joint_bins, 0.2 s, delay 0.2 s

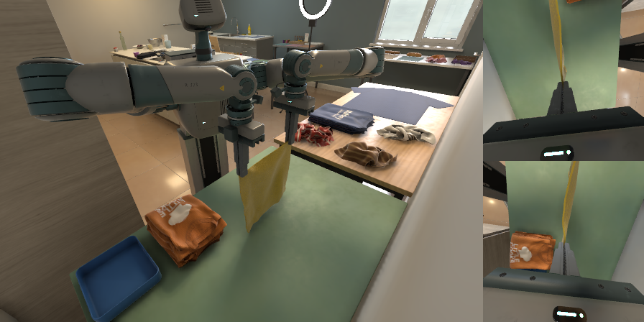R joints 113 30 -99 120 109 -83 -17, 477 -91 296, 0 0 -100, 97 26 0, 3. L joints 102 39 -81 134 108 -95 22, 412 150 295, 0 0 -100, -96 -27 0, 3. Torso joints 686. Base. Camera 936 -346 699, -72 40 -57, 51 86 -4

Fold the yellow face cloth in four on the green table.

128 128 128 128 128 128 128 0 128 128 128 128 128 128 128 0 128 128 128 128
